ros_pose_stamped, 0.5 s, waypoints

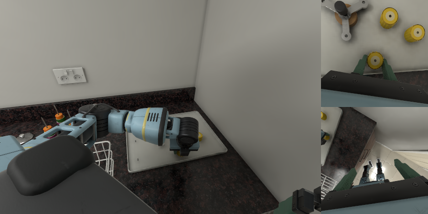R 257 -111 289, 21 0 -98, 0 -100 0, 110. L 478 216 27, 29 19 -94, 56 -83 0, 41. Base. Head 35 34. Camera 79 51 553, 68 47 -56, 57 -82 0
right_pose: {position: {x: 0.2575, y: -0.1111, z: 0.2888}, orientation: {x: 0.995, y: 0.000, z: 0.103, w: 0.000}}
right_gripper: {position: 0.1100}
left_pose: {position: {x: 0.4779, y: 0.2157, z: 0.0269}, orientation: {x: -0.942, y: -0.286, z: -0.169, w: 0.049}}
left_gripper: {position: 0.0415}
base: {forward: 0.0000, left: 0.0000, turn_left: 0.000}
head: {pan: 0.609, tilt: 0.595}

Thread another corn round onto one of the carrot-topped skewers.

right_pose: {position: {x: 0.2576, y: -0.1110, z: 0.2888}, orientation: {x: 0.995, y: 0.000, z: 0.104, w: 0.000}}
left_pose: {position: {x: 0.4488, y: 0.2818, z: 0.0952}, orientation: {x: -0.942, y: -0.287, z: -0.169, w: 0.049}}
left_gripper: {position: 0.0319}
base: {forward: 0.0001, left: -0.0001, turn_left: 0.000}
head: {pan: 0.608, tilt: 0.595}
